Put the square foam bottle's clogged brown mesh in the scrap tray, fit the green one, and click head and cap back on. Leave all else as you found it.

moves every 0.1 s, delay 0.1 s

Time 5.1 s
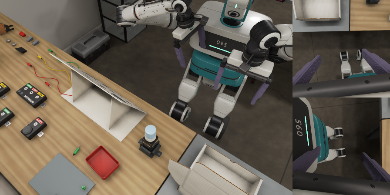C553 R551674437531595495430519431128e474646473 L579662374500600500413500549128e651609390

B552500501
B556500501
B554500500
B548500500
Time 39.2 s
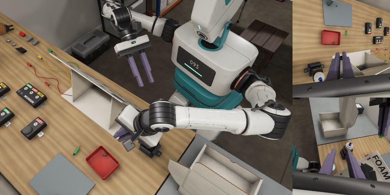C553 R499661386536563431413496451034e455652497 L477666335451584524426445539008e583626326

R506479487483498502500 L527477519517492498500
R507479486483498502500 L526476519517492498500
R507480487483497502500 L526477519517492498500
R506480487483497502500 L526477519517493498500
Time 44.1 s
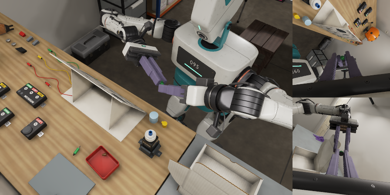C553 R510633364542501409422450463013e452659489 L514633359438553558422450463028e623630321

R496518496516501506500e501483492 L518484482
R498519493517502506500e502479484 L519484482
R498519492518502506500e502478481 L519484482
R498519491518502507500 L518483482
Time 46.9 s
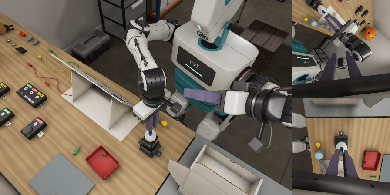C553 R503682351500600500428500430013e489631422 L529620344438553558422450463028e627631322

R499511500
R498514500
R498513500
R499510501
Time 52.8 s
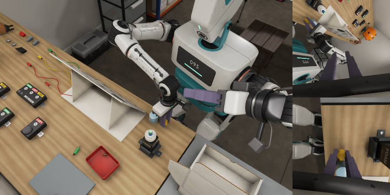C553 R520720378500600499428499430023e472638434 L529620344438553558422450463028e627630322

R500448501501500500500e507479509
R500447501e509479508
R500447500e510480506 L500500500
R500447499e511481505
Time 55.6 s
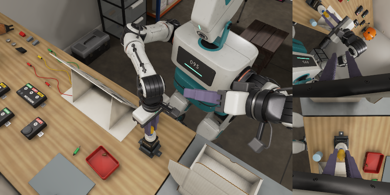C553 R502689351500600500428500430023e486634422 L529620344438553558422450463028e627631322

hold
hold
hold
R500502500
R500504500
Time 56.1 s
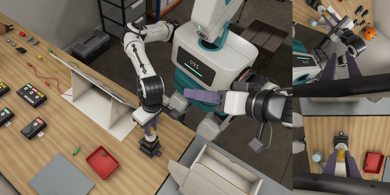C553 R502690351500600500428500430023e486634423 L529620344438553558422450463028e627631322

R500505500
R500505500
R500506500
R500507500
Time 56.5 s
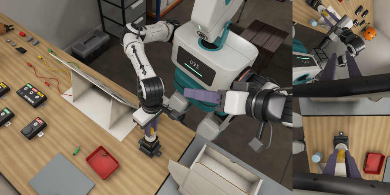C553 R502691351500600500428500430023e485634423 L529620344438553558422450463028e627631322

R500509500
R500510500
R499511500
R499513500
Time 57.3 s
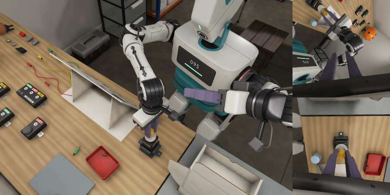C553 R502693351500600499428499430023e484635423 L529620344438553558422450463028e627631322

hold
R499501499500500500500
R499501499501500500500
hold
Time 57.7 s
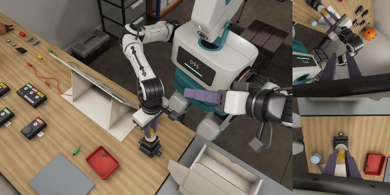C553 R502693350500600499428499431023e484636423 L529620344438553558422450463028e627631322

hold
hold
hold
R501502501500500500517
R501502501501499500500
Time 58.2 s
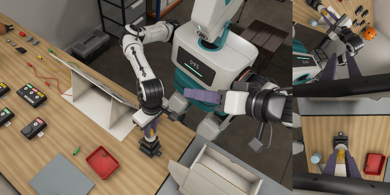C553 R502693350500600499428499430023e484636423 L529620344438553558422450463028e627631322

hold
hold
hold
hold
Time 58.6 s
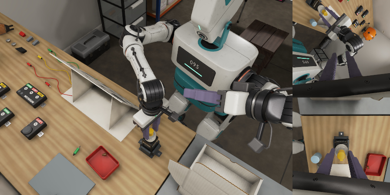C553 R502694351500600500429500430040e485636422 L529620344438553558422450463028e627631322

R500498500
R500491501
R501483504500500500524
R502477514
R504475525
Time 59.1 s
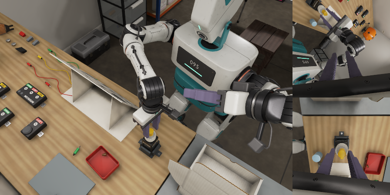C553 R503690351500600500429500430040e485634423 L529620344438553558422450463028e627631322

R506482538e482483530
R507492546e477486536
R507499549e476491537
R508504548e478496535
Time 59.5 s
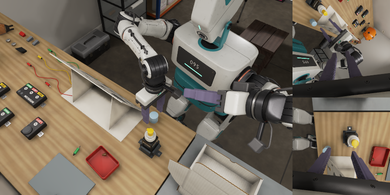C553 R505682366499600499429499430064e478628435 L529620344438553558422450463028e627631322

R508516542e481502530
R506529534e482509522
R503541519e485515510
R501547507e489518500
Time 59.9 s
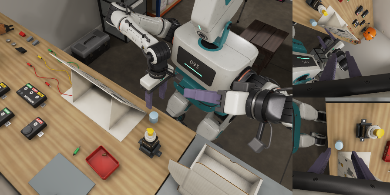C553 R508689385499600499429499430064e469628448 L529620344438553558422450463028e627631322

R500547501e491520495
R500542500e493517495
R500532500
R500521500
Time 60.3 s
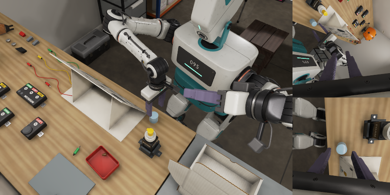C553 R508708386500600500429500430064e465636447 L529620344438553558422450463028e627631322

R500510500
R500503500
hold
hold
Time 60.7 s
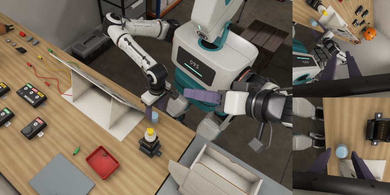C553 R508714386500600500429500430064e464639446 L529620344438553558422450463028e627631322

R498507500500501500492
R496514501
R496519501
R499521500
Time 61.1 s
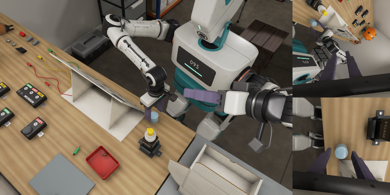C553 R507718387500600500428500430064e463640446 L529620344438553558422450463028e627631322

R500518500
R500512500
R500506500
hold
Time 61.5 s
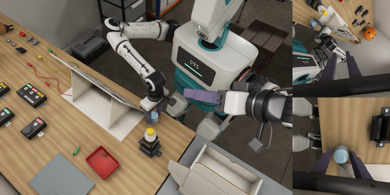C553 R507725387500600500428500430056e462644445 L529620344438553558422450463028e627631322

hold
R500500500500500500460
R500500500500500500460
R500500500500500500460
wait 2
R500500500500500500460
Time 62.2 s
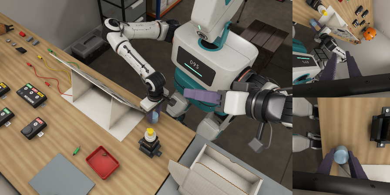C553 R507725387500600500428500430039e462644445 L529620344438553558422450463028e627631322

hold
hold
R500493500
R500485500e502489504
R500474500
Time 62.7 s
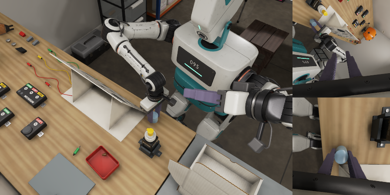C553 R507724387500600500428500430036e462644445 L529620344438553558422450463028e627631322

R500465500
R500457500
R500453500
R500451500e509478506
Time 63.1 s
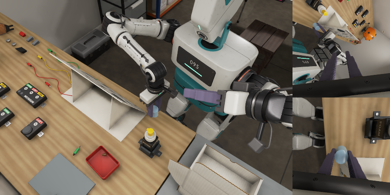C553 R507710387500600500428500430036e464637448 L529620344438553558422450463028e627631322

R500451499e510478505
R499453492e512482498
R497459482e515485489
R495473468e518492478
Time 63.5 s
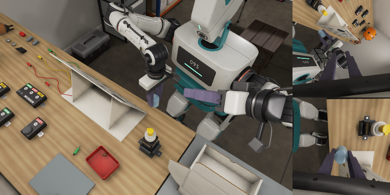C553 R507688385500600500428500430036e468628449 L529620344438553558422450463028e627631322

R495487457e520499468
R493496451e522504464
R492500451e524507464
R493503454e525509466
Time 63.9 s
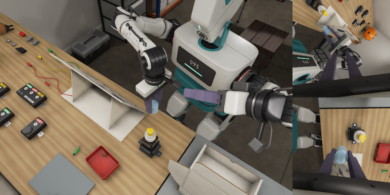C553 R504680368501600501428501430036e477627436 L529620344438553558422450463028e627630322

R494504460e525510470
R495509473e515509481
R497513487
R498509495
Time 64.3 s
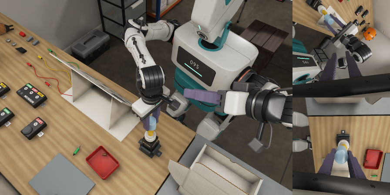C553 R502682352500600501428501430036e488631423 L529620344438553558422450463028e627630322

hold
hold
hold
R500501500
R500503500
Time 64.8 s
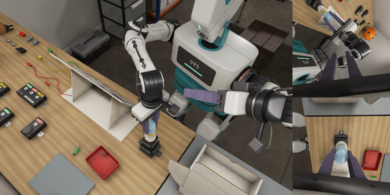C553 R502684351500600500428500430036e487632423 L529620344438553558422450463028e627630321

R500504500
R500505500
R500506500
R500506500
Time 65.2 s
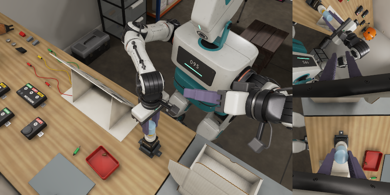C553 R502685351500600500428500430037e487633423 L529620344438553558422450463028e627630321

R500505500
R500505499
R500505499
R500506500
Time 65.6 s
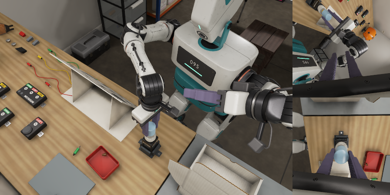C553 R502688351500600500428500430040e486634423 L529620344438553558422450463028e627630321

R500505500
R501505500
R501505499
R500505499
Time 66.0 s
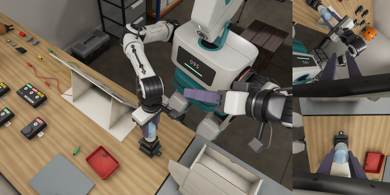C553 R502690351500600500428500430040e485635422 L529620344438553558422450463028e627630321

R500506500
R500506500
R500505500
hold
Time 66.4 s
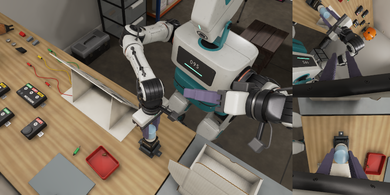C553 R502693351500600500428500430040e485636422 L529620344438553558422450463028e627630321

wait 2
R500501500
R500503500
R500505500
R500507500
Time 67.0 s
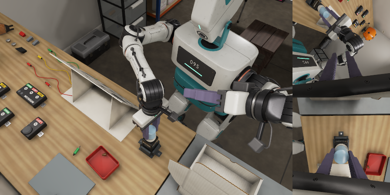C553 R502693351500600500428500430040e484636422 L529620344438553558422450463028e627630321

R500509500
R500511500
R500514500
R500516500
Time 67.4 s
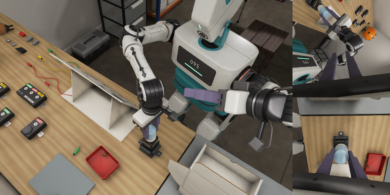C553 R502693351500600499428499431040e484636422 L529620344438553558422450463028e627630321

R500518500
R500519500e497505501
R500520500e497505501
R499501499500500500500 L498501498
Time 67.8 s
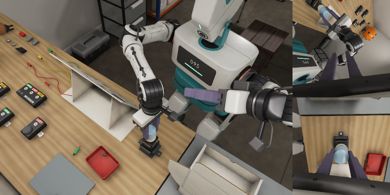C553 R502694351500600499428499431040e484636423 L530620344438553558422450463028e627631321

L498501498
hold
hold
R500501499500500500500
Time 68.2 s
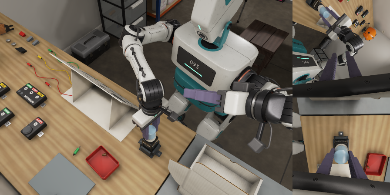C553 R502694351500600500428500431040e484636423 L529620344438553558422450463028e627631321

hold
hold
R500501500500500500525
R500501500500499500500
hold
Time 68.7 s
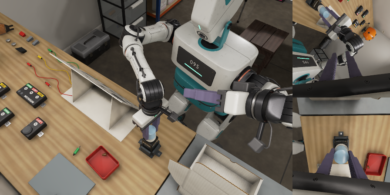C553 R502694351500600500428500431040e484636422 L529620344438553558422450463028e627631321

hold
hold
R500495500
R500488500
